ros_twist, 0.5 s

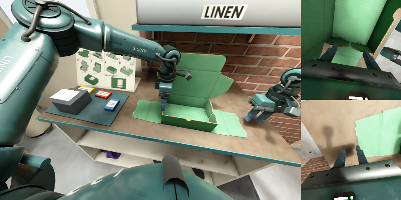R 460 -390 46, -1 1 -100, 2 100 1, 32. L 468 12 81, -1 0 -100, -100 1 1, 80. Base. Head 10 42. Camera 111 14 407, 73 13 -67, 17 -99 0

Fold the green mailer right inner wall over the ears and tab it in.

right_twist: {linear: {x: -0.004, y: -0.006, z: -0.034}, angular: {x: 0.00, y: 0.00, z: -0.03}}
right_gripper: {position: 0.032}
left_twist: {linear: {x: 0.003, y: -0.001, z: 0.001}, angular: {x: 0.00, y: -0.04, z: -0.01}}
left_gripper: {position: 0.081}
cmd_vel: {linear: {x: 0.000, y: 0.000}, angular: {z: 0.000}}
head: {pan: 0.00, tilt: 0.00}
